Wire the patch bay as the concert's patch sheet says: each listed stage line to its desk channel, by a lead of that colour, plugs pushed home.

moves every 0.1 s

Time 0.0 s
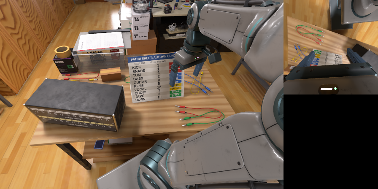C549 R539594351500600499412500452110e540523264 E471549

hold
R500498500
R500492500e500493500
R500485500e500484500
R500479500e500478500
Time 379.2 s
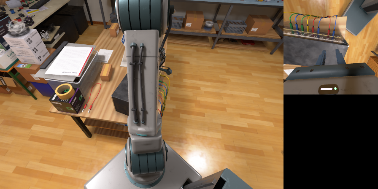C552 R504648384487599502487501401033e498527326 E456552

R464448503499485495504
R449465504499483502500
R436481504499482510504
R430493505498481514500
R429497505497482516505
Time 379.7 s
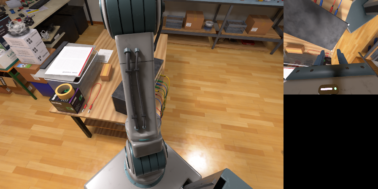C552 R474635386476597495519500402046e492524318 E456552

R428499503496482517500
R428499503495482517504
R428501503494481516500
R430504503493482515500
R436518502494484512500e479530538
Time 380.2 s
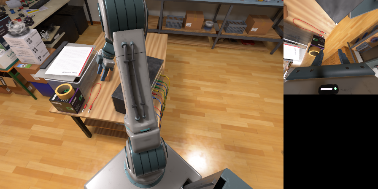C552 R437636388456586474549499413050e486533333 E456552

R444533502495486510500e476536540
R454548502496488506500
R464557502498491504503
R469561502499493502500
R471562502499493502500
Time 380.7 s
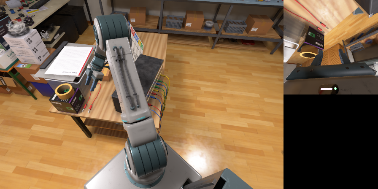C552 R416662389455580461565499424053e474553353 E456552

R470562502499493502500
R472563502500494501500
R475563501500495501500e476556519
R479564501500495501500e479558516
R486561501500497501500e486554513
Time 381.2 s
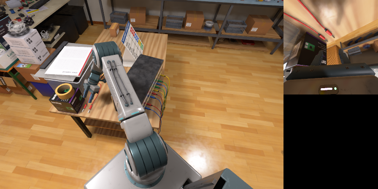C552 R403695390459579455573499432053e462582364 E456552

R493553501e490546509
R498539501e494533505
R499524501501500500500e497521503
R500511500
hold
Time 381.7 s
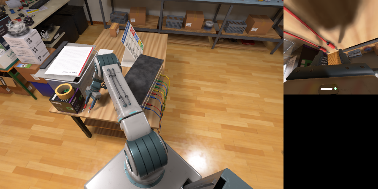C552 R402710390458579455574500432053e459598367 E456552

hold
hold
R501501501500500500493
R503503501500501500500
R504504500
